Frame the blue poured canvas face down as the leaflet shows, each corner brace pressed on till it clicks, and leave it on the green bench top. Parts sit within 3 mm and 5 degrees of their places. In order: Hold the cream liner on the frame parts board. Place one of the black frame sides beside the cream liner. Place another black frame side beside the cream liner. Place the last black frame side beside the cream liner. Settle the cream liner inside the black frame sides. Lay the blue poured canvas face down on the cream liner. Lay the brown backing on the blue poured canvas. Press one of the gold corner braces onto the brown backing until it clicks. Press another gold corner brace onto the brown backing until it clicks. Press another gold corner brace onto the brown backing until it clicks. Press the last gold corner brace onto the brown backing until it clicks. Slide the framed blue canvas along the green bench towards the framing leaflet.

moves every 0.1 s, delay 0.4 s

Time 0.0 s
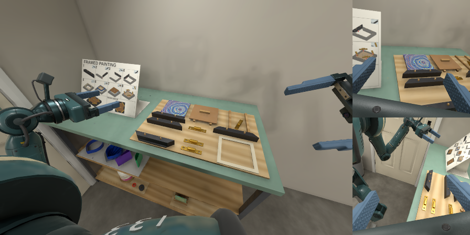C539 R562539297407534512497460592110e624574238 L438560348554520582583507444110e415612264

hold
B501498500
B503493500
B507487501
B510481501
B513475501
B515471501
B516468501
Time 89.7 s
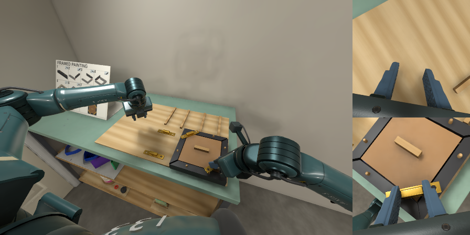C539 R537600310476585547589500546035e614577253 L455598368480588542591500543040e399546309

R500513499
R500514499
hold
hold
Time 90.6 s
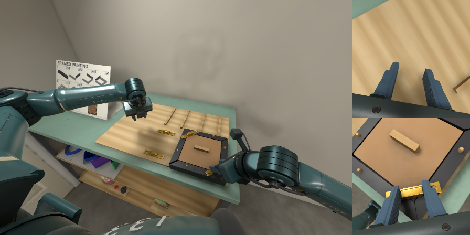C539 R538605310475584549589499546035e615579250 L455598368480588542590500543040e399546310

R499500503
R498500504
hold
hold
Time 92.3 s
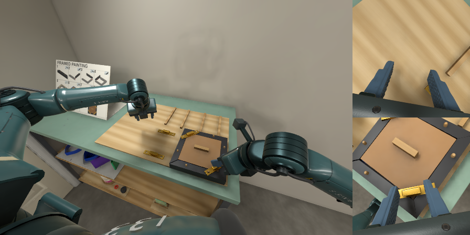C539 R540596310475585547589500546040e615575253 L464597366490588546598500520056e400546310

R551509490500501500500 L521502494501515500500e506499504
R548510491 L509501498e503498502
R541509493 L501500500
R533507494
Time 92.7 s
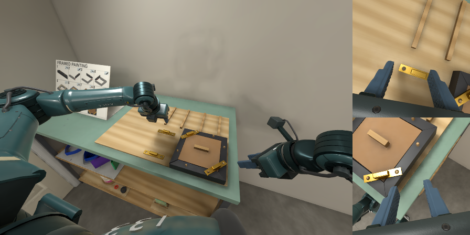C539 R561593306475585547589500546040e627569235 L483596361512587548597500475056e403547312

R521505496
R509503498
hold
hold
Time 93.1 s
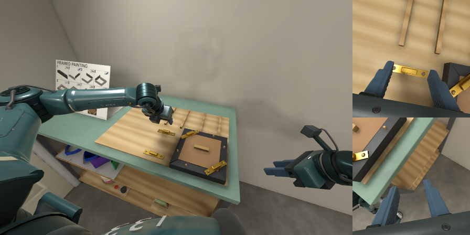C539 R579597303475585547589500546040e633561215 L486597360516587547594501466056e405547314

hold
L502514502
L503527504500499499500
R500500501 L503531504
L502527502
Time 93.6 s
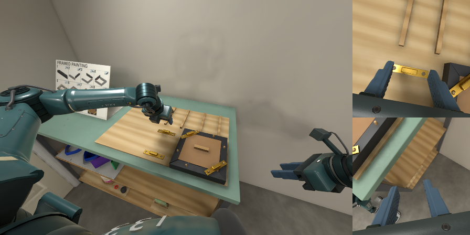C539 R584598302476585547589500546040e633559210 L486597360516587547594500467056e405547314

L501522500
L500516500500500500469
L500509500
L500503500
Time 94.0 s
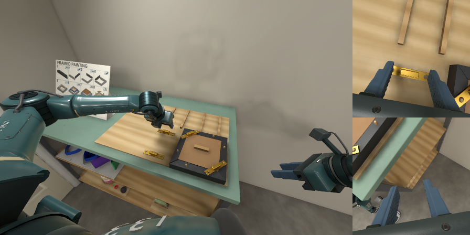C539 R584598302476585547589500546040e633559210 L487604361516587547595500468056e406550314

hold
hold
hold
L500498500
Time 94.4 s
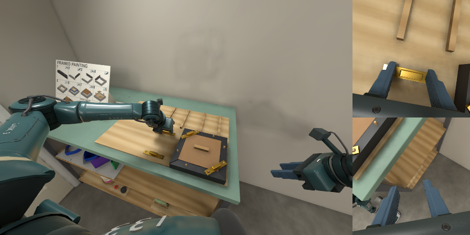C539 R584598302476585547589500546040e633559210 L488613361517587547595500467044e407554314

L500489500
L501477500
L507465497500501500500e502485503
L516460492500503500500e509482507
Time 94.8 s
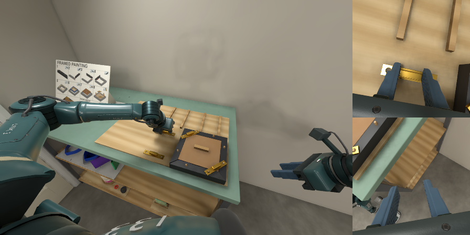C539 R584598302476585547589500546040e633559210 L488613361517587547595499467035e407554314

L533470484500512500500
L547485478500522500500
L554494475500526500500
L556498474500526500500
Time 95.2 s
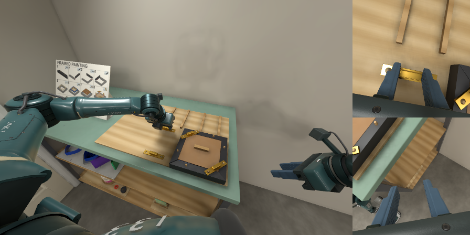C539 R584598302476585547589500546040e633559210 L488606361517587547595499467035e407550315

L554501473500524499500e535499513
Re501495499 L553503473500523499500
L548504476501521499500
L542505479500519499500
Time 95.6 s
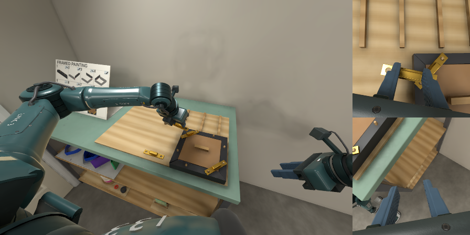C539 R584598302476585547589500546040e633559210 L507595352529587540582500443035e416547320

L533505483500515499500
L524503487500510500500
L512501493500505500500
hold
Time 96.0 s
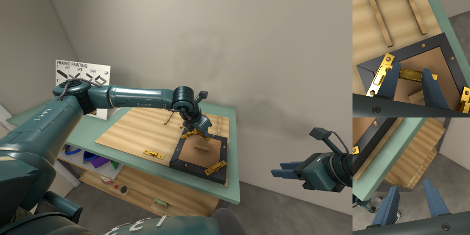C539 R584598302476585547589500546040e633558210 L530596341541587529557500418035e432547325

hold
hold
L508504505
L516507510
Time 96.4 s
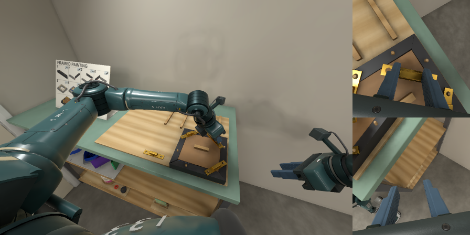C539 R584598302476585547589500546040e633558210 L541598335545587521543500410035e440548327

L517509511
L514509509501500500500
L508510505
L503510502
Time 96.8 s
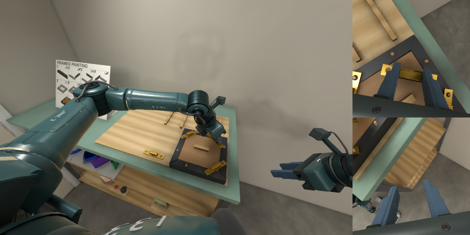C539 R584598302476585547589500546040e633558210 L542598336545587521543500410035e442549327

L500511501
L500511500
L499513500
L500512501
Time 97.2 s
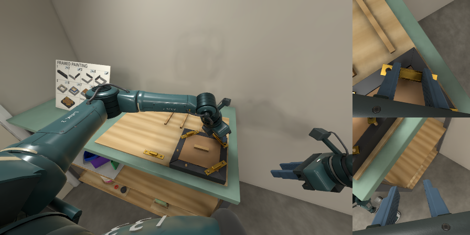C539 R584598302476585547589500546040e633558210 L548602340545587521543500410035e448551327

L499513501
R501501501500500500500
hold
hold
